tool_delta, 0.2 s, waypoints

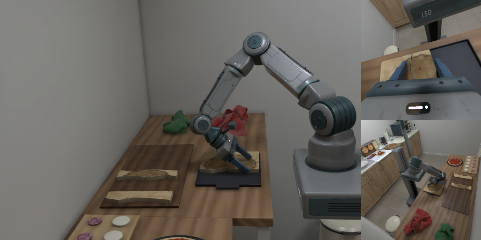R 196 677 1524, 72 69 -5, -24 19 -95, 75. Base. Camera 707, -2 31 95, 100 7 0

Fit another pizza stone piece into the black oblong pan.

R515501478500500500506 B500500500
